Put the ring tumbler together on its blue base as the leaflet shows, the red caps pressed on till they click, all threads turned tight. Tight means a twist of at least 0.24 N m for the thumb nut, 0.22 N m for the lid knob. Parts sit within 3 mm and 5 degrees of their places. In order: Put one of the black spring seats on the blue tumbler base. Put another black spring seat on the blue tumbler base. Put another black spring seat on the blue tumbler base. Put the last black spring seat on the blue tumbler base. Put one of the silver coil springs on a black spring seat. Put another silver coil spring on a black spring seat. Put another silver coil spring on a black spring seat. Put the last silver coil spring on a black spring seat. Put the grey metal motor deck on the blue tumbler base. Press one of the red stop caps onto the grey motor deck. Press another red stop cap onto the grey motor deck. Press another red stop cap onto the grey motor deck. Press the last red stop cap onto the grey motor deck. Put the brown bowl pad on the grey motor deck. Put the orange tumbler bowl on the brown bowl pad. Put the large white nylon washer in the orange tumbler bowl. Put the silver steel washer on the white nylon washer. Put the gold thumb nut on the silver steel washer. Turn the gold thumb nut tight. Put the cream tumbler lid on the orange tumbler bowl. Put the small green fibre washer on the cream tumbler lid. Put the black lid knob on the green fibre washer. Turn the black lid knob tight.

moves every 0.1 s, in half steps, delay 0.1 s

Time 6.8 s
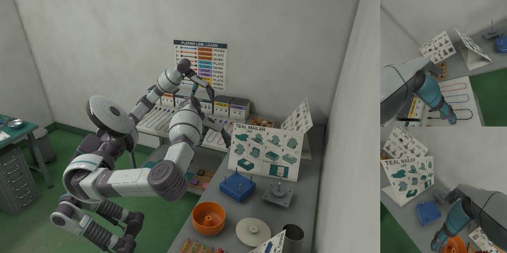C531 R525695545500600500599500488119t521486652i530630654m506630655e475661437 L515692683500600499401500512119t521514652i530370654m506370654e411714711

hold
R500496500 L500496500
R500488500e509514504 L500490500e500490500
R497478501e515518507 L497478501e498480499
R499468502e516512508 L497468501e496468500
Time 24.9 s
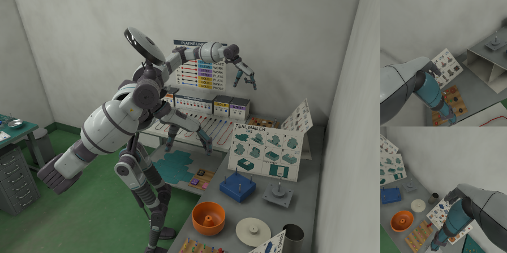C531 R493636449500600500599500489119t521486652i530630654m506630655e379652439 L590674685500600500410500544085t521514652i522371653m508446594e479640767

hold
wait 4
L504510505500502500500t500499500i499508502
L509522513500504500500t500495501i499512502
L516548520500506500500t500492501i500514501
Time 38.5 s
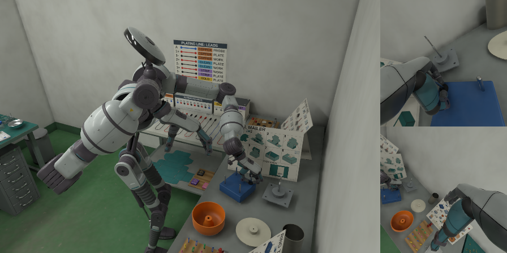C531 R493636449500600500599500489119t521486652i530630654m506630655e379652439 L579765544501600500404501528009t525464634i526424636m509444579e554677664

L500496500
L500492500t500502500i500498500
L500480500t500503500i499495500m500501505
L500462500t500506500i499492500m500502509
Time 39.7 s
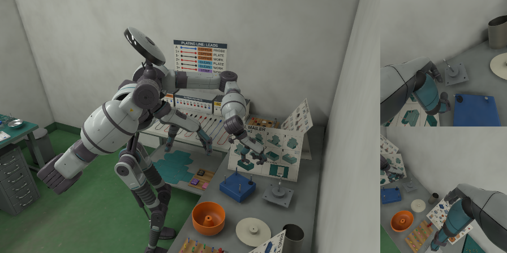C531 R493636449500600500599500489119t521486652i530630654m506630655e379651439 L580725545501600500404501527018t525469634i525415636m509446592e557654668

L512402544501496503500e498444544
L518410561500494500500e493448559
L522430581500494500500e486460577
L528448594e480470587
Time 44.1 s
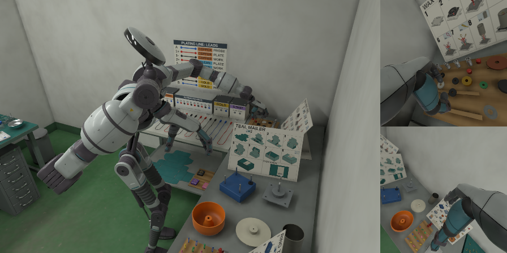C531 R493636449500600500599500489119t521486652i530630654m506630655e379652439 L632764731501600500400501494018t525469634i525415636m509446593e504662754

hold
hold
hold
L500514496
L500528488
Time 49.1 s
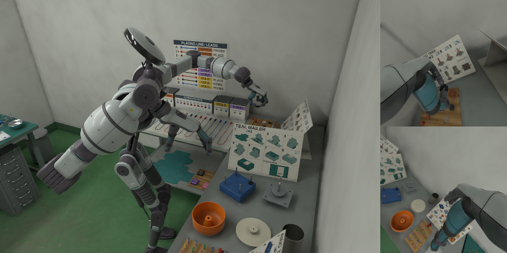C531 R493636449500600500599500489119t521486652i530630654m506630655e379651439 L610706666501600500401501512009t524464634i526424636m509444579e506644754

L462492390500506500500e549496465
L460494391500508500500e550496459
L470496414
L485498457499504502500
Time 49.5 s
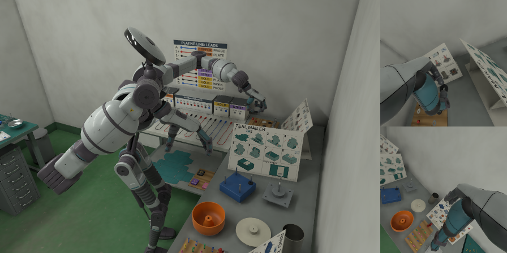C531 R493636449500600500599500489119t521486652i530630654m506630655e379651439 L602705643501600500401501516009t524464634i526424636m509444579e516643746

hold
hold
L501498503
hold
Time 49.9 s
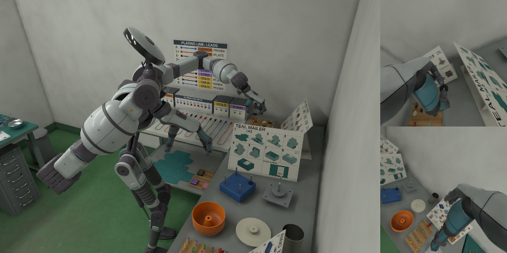C531 R493636449500600500599500489119t521486652i530630654m506630655e379651439 L601705641500600500401500517009t524464634i526424636m509444579e516644746

L497500491
L486498455500502500500
L470496417500504500500
L462494392501506498500e559492445
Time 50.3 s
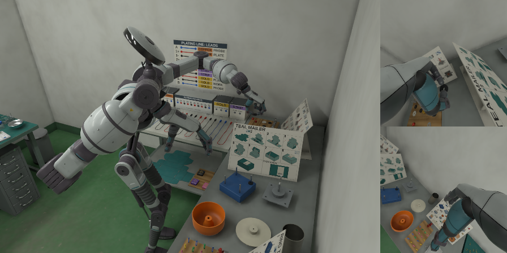C531 R493636450500600500599500489119t521486652i530630654m506630655e379651439 L599705635500600499402500518009t524464634i526424636m509444579e520644742

L463494388503508499500e563490436
L462494390502508501500e561492430
L462492390500506500500e559494426
L459496393500506500500e559496424
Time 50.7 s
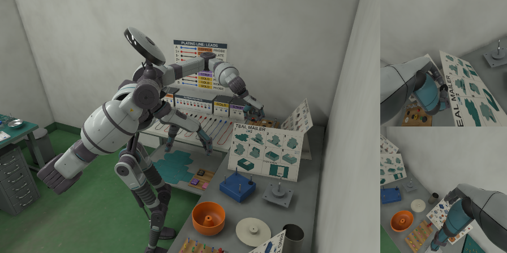C531 R493636449500600500599500489119t521486652i530630654m506630655e379651439 L592703612501600500403500523009t524464634i526424636m509444579e533642728

L460496391500508500500e556496420
L463494391499508502500e554496416
L462494390499506502500e551494409
L460496391500506500500e549496405
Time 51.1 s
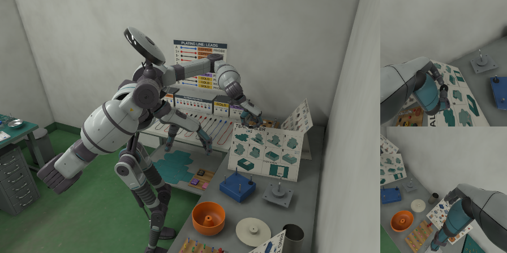C531 R493636450500600500599500489119t521486652i530630654m506630655e379652439 L584702590500600500404500528009t524464634i526424636m509444579e544642711

L460492391498508499500e543494404
L462494392500508500500e540496400
L462494392500506500500t500491496e535496397
L460496391498506499500t500492497i501508496e530498394
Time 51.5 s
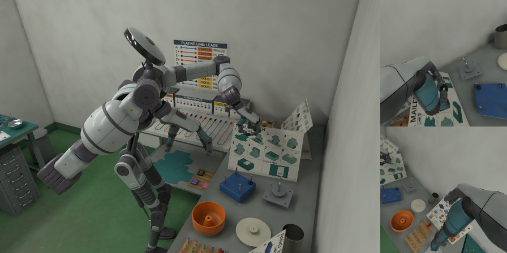C531 R493636449500600500599500489119t521486652i530630654m506630655e379652439 L577701571500600500405500532009t524464634i526424636m509444579e551641696

L462500390498508499500t500493497i501507497e525500395
L462512392500508500500i501506497e521508393
L463524395500506500500t500495498i501505498e516516394
L465546404498506499500e511528402
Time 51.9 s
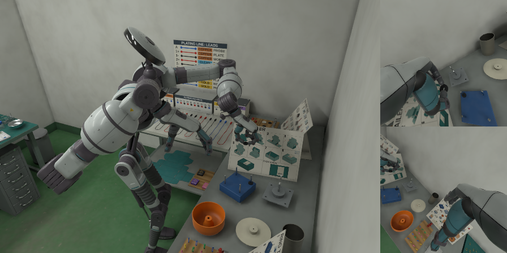C531 R493636449500600500599500489119t521486652i530630654m506630655e379651439 L568702546500600501407500537009t524464634i526424636m509444579e557642668

L470564414498508499500t500494498e506538416
L477586433498508499500i501506497e503552433
L484598451498506499500t500493497i501507496e498560451
L488608471498506499500t500492497i501508496e495564471
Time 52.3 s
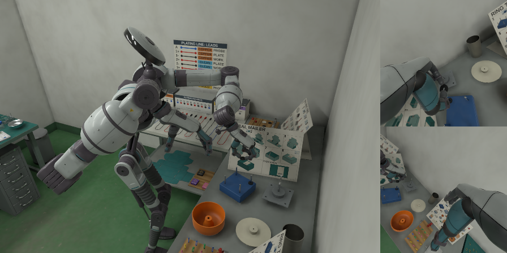C531 R493636449500600500599500489119t521486652i530630654m506630655e379652439 L562716529500600501409500541009t524464634i526424636m509444579e558651653

L494608484498506499500t501491496i502509496e494564484
L497602493t501490496e494562494
L502590501e494554498
L501570503e494542501
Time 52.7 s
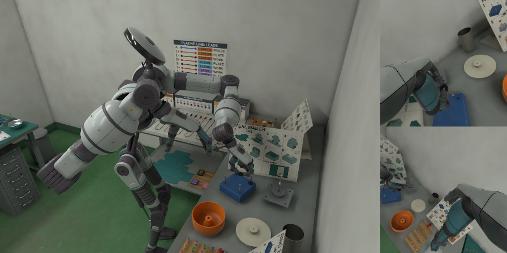C531 R493636449500600500599500489119t521486652i530630654m506630655e379652439 L561737526501600501410500544009t524464634i527425636m509444579e557663650

L501552503e494530501
L500528500
hold
L500502500500502500500
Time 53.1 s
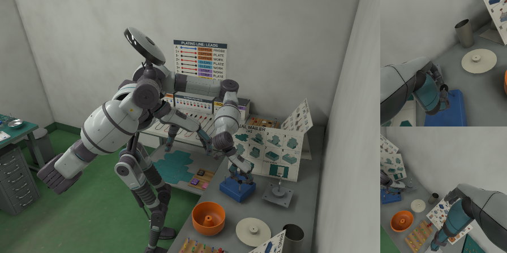C531 R493636449500600500599500489119t521486652i530630654m506630655e379651439 L561747526501600500410501544009t524464634i527424636m509444579e556667650

hold
hold
L500498500
hold
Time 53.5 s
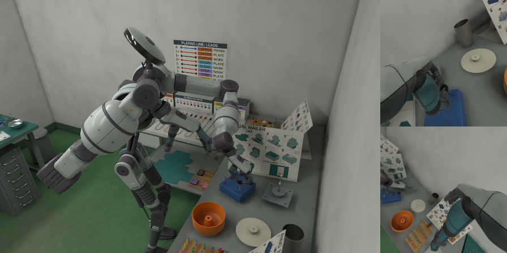C531 R493636449500600500599500489119t521486652i530630654m506630655e379651439 L561747526501600500411500545009t524464634i527424636m509444579e556667650

hold
L500506500
L502512501499498502500
L502514501
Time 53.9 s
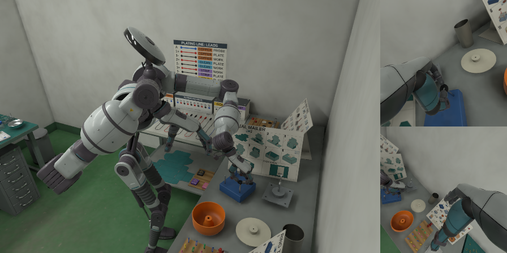C531 R493636449500600500599500489119t521486652i530630654m506630655e379651439 L561747526501600500410500545009t524464634i527424636m509444579e556668650

L503512499
L500514500
L500514500
L500512500
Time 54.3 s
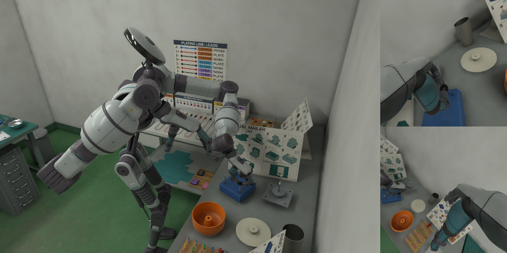C531 R493636449500600500599500489119t521486652i530630654m506630655e379651439 L561750526500600500410500544009t524464634i527424636m509444579e556669650

L500512500
hold
hold
hold
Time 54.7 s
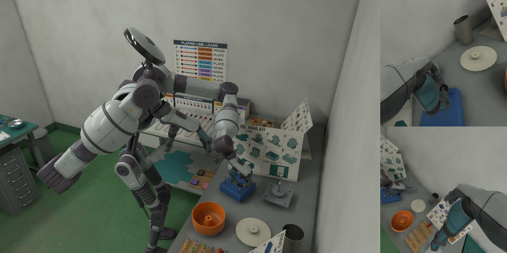C531 R493636449500600500599500489119t521486652i530630654m506630655e379651439 L561752526500600500410500544009t524464634i527424636m509444579e555671650

L498512499
L498524499e499508494
L500536500
L500536500
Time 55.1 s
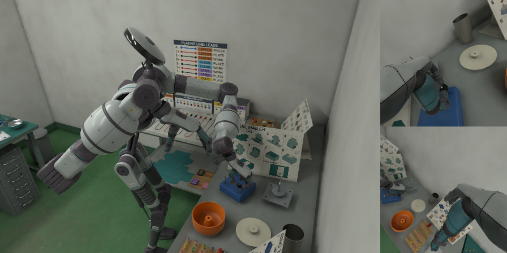C531 R493636450500600500599500489119t521486652i530630654m506630655e379652439 L561756526500600500410500544009t524464634i527424636m509444579e555672649

L500540500
L500536500
L498532499
L498524499e496508495
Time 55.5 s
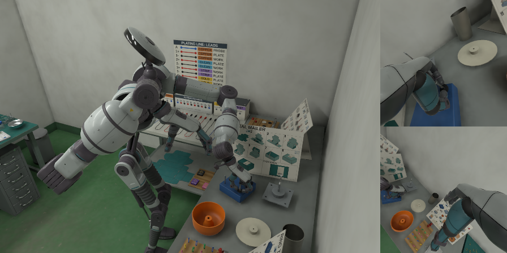C531 R493636450500600500599500489119t521486652i530630654m506630655e379652439 L561763526500600500410500544009t524464634i527424636m509444579e554677649

L500514500
hold
hold
hold
Lt501493497i501508496
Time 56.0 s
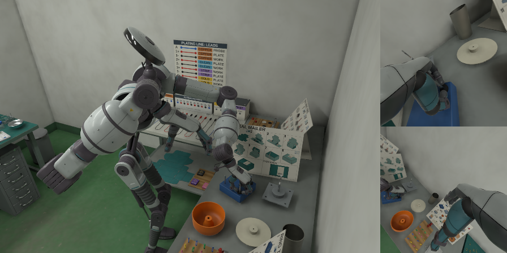C531 R493636449500600500599500489119t521486652i530630654m506630655e379651439 L561765526500600500410500544009t524464634i527424636m509444579e554677648

Lt500498499i500503499
L498498499t500501500i500499500
L498492499
L500478500t500501500i500498500
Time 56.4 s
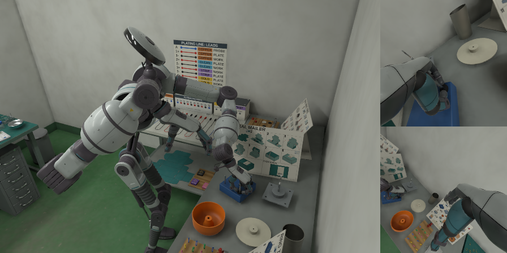C531 R493636449500600500599500489119t521486652i530630654m506630655e379651439 L561764526500600500410500544010t524465634i527424636m509444579e554677648

L502460501t500502500i500497500m500500501
L502438501t500504500i499493500m500501507e511462505
L499420502t500506500i498492499m500500507e514450504
L500402500t500504500m500500507e513440506
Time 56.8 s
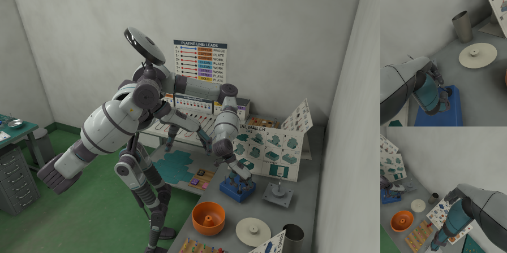C531 R493636449500600500599500489119t521486652i530630654m506630655e379652439 L561753526500600499410500544017t524468634i526417636m509445584e556671650

L500392500t500501499i499497499m500500507e510436506
L502386501502498501500t500499500m500501506e509432504
L501388506502494501500m500501505e509436504
L506388513502490501500e508438510
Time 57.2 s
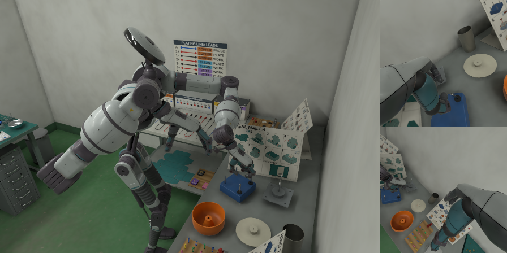C531 R493636449500600500599500489119t521486652i530630654m506630655e379652439 L561730526500600500409500542019t524470633i525414635m509446591e558658651

L513390525500488500500e504436519
L521398542500488500500
L528412561502488501500
L535432579502488501500e498458570
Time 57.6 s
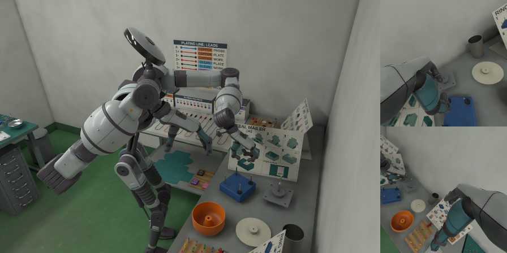C531 R493636449500600500599500489119t521486652i530630654m506630655e379652439 L565710534500600499406500535018t524469634i525414635m509446592e558646659

L541448591502488501500e494466584
L545472600502486501500e488480592
L548488602502486501500e484492595
L547500604500488500500e482498595
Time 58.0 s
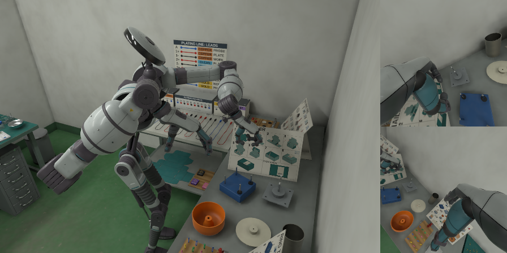C531 R493636449500600500599500489119t521486652i530630654m506630655e379651439 L573702554500600500403500526018t524469634i525414635m509446592e556641677

L547508604500488500500e478504593
L547508604503488499500e475504591
L547508604503488499500e471502586
L546510603500486500500e468504587
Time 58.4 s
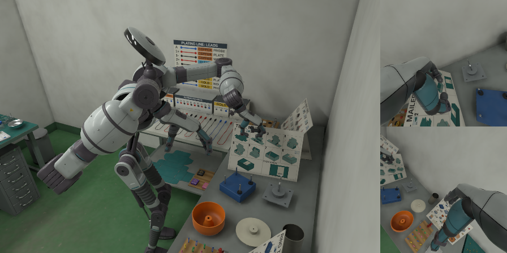C531 R493636449500600500599500489119t521486652i530630654m506630655e379652439 L583704575500600500402500518018t524469634i525414635m509446592e551642696

L546512603500486500500e465506584
L546510603500488500500e463504581
L547510604502488501500e460504577
L546510603502488501500e460506574
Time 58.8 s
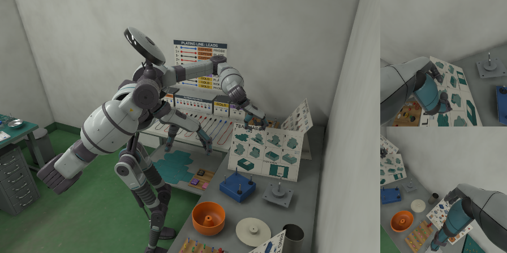C531 R493636449500600500599500489119t521486652i530630654m506630655e379652439 L592706597500600500400500509018t524469634i525414635m509446592e543644713

L548508602500488500500e458504568
L547510604500486500500e458504566
L544508597500488500500e459504557
L527504562501492498500e473502535
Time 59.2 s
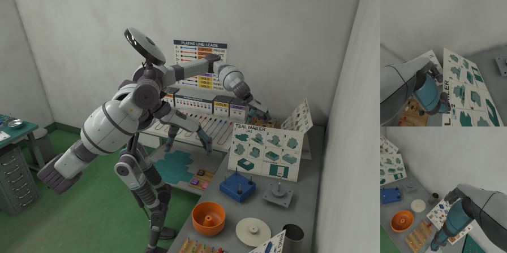C531 R493636449500600500599500489119t521486652i530630654m506630655e379652439 L602708618500600500400500500018t524469634i525414635m509446592e534644727

L511502524
hold
hold
hold
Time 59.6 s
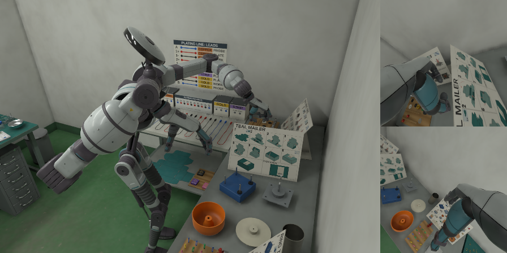C531 R493636449500600500599500489119t521486652i530630654m506630655e379651439 L603708621500600500400500498018t524469634i525414635m509446592e533645728

hold
L518504542500496500500
L535506582500490500500
L548510607500486500500e458502551
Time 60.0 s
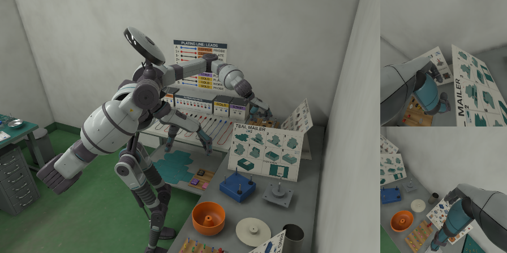C531 R493636449500600500599500489119t521486652i530630654m506630655e379651439 L607709628500600501400500495018t524469634i525414635m509446592e530645732

L546510606500488500500e461498546
L547510604500488500500e461500542
L546510603500488500500e463504538
L548506602498486499500e464502534
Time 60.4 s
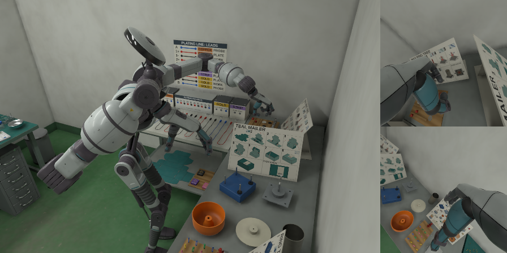C531 R493636450500600500599500489119t521486652i530630654m506630655e379652439 L616710650500600500401500487018t524469634i525414635m509446592e522645740

L546514606500486500500e469506530
L549508605501488498500e472504525
L546512603501488498500e477504521
L546508603501488498500e478502519
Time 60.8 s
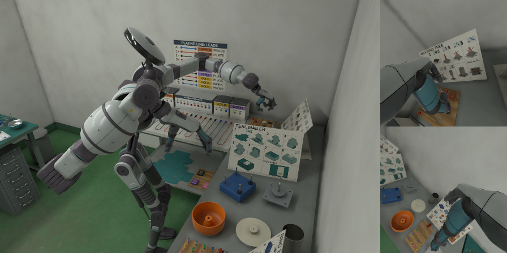C531 R493636450500600500599500489119t521486652i530630654m506630655e379652439 L626713671500600500402500478018t524469634i525414635m509446592e516646746

L546510603500486500500e480504516
L547508604500486500500e485504512
L547508604501488498500e490502508
L546512603501488498500e494504506
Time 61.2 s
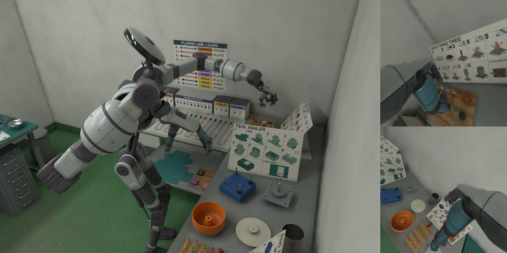C531 R493636449500600500599500489119t521486652i530630654m506630655e379652439 L635715692499600500405499469018t524469634i525414635m509446592e514647748

L548510602501488498500e496504502
L548514602501488498500e501506498
L547520601501488498500e505510496
L544534597501486498500e511514490
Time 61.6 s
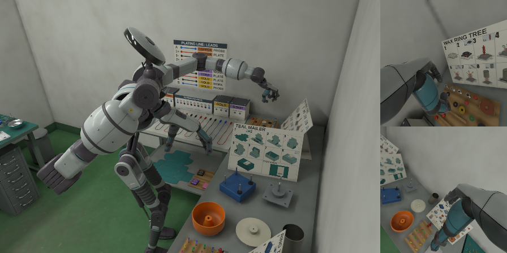C531 R493636449500600500599500489119t521486652i530630654m506630655e379652439 L645718714500600500408500461018t524469634i525414635m509446592e514648748

L541546591501486498500e516518486
L538562581501488498500e519524481
L532580573501488498500e521532478
L526594555501488498500e523538475
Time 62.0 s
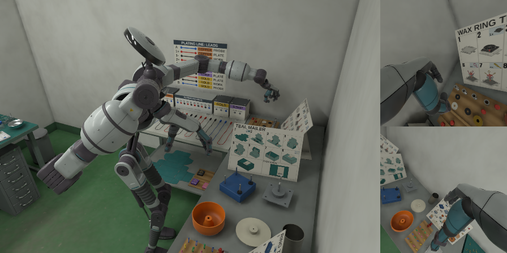C531 R493636449500600500599500489119t521486652i530630654m506630655e379651439 L652729731499600500412499453018t524469634i525414635m509446592e518653744

L518604538501486498500e525544473
L512610522501488498500e523546472
L507604512502490497500e523544472
L502594504501494498500
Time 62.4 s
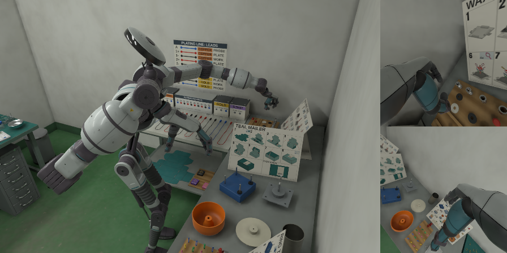C531 R493636449500600500599500489119t521486652i530630654m506630655e379652439 L655750737500600500416500446018t524469634i525414635m509446592e523661738

L498586499501496498500
L499570497
L501552498
L501528498
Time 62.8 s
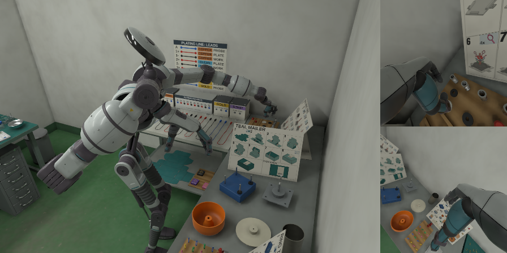C531 R493636450500600500599500489119t521486652i530630654m506630655e379652439 L655765737500600500417500444018t524469634i525414635m509446592e525669734

hold
hold
hold
hold
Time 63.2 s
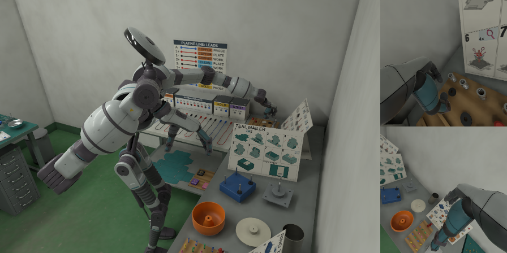C531 R493636449500600500599500489119t521486652i530630654m506630655e379652439 L655766737500600500417501444018t524469634i525414635m509446592e525669733

hold
L503514492
L507528485
L508540484
L506540490
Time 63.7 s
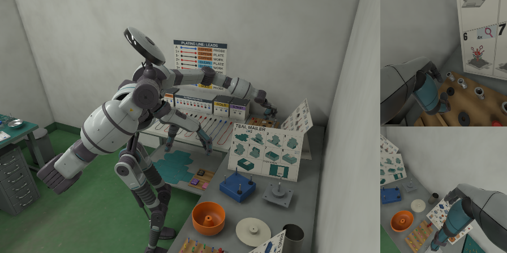C531 R493636450500600500599500489119t521486652i530630654m506630655e379652439 L656769736500600500417500444018t524469634i525414635m509446592e526671732

L500536496e512514481
L501528498500502500500e509508487
L500516500
L497514501
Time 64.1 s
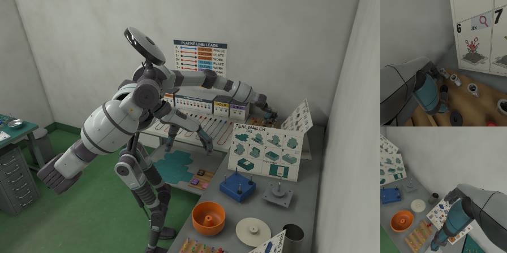C531 R493636449500600500599500489119t521486652i530630654m506630655e379652439 L657776735500600500416500445018t524469634i525414635m509446592e529675728

L500504500
hold
hold
Lt500497500i500503501
Lt500495500i500504501
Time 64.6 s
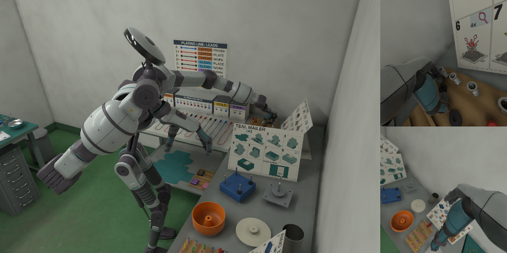C531 R493636449500600500599500489119t521486652i530630654m506630655e379652439 L656777735500600500416500445018t524469634i525415635m509446592e529675728

hold
Li500505500
Li500505500
Lt500499499
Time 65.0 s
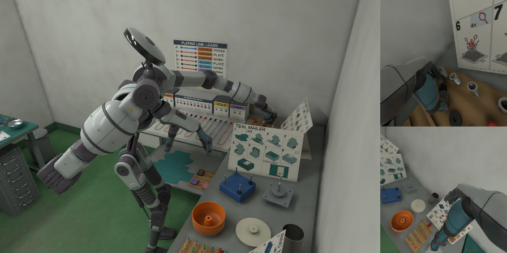C531 R493636449500600500599500489119t521486652i530630654m506630655e379652439 L656777735500600500416500445010t524464634i526421635m509446592e529675728

Lt500502499i500499500
Lt501499498i501502499m500500499
L500500500m500500497
L500494500t500498500i500503500m500500496
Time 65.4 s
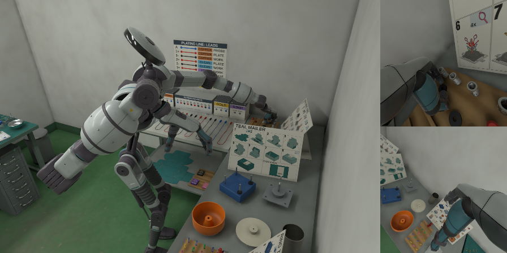C531 R493636449500600500599500489119t521486652i530630654m506630655e379652439 L656777735500600500416500445010t524465632i527422634m509446592e529675728

L500486500t500498500m500500496
L500480500t500497500i500504499m500500497
L500472500t500495499i501504499m500500497
L500464500i501505498m500500497
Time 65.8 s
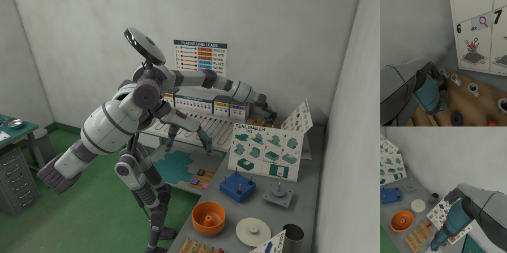C531 R493636449500600500599500489119t521486652i530630654m506630655e379652439 L656775735500600500416500445010t524464633i526422635m509446587e528674729

L500448500m500500496
L500430500t500496499i500504499m500500496
L499410497m500500496e487452527
L495396492500504500500t501495498i501504498m500499497e487446532
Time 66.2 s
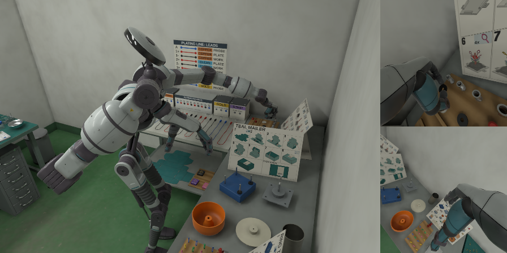C531 R493636450500600500599500489119t521486652i530630654m506630655e379652439 L656760734500600500416501445010t524464634i526423636m509446582e525667734

L489390484499506502500e477444535
L482392472499508502500i501505498m500499498e475450536
L476396456499508502500t501494497i501506497
L468406442501506503500t500493497i501507497
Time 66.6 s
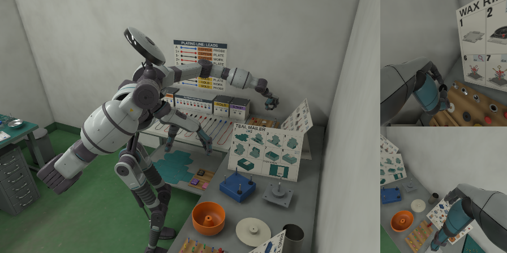C531 R493636449500600500599500489119t521486652i530630654m506630655e379652439 L653738729501600500414501449010t524464633i526423635m509445580e520656742

L459420426501506503500t500492497i501508497
L454436416499508502500t500491496i501508496
L450452408499508502500e482476517
L446466403499508502500e488480511
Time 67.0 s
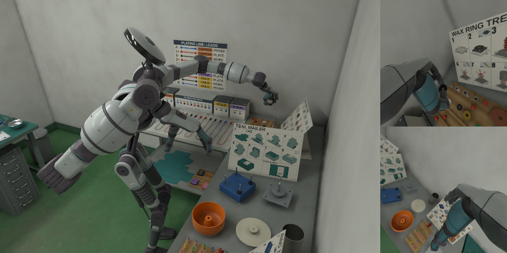C531 R493636449500600500599500489119t521486652i530630654m506630655e379652439 L644724713501600500412501453010t524464633i526422635m509445579e515651747

L443476399499506502500e494486506
L443482397499506502500e499492502
L444484395501508503500e505492496
L444486395501508503500e510494492
